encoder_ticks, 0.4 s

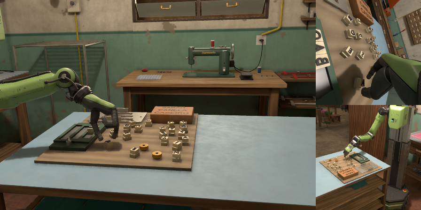R joints 5 22 97 -62 -12, 527 -365 53, 7 -50 -87, 99 15 0, 14, tips 15 26 124, 15 68 125, 6 43 74, -10 40 66. Torso joints 783. Base. Camera 576 -1283 407, 12 95 -27, 99 -13 -3
2109,2302,3156,1347,1907,14,15,26,124,15,68,125,6,43,74,-10,40,66,783,0,0,2048

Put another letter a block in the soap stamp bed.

2072,2305,3167,1433,1807,14,15,26,124,15,68,125,6,43,74,-10,40,66,783,0,0,2048
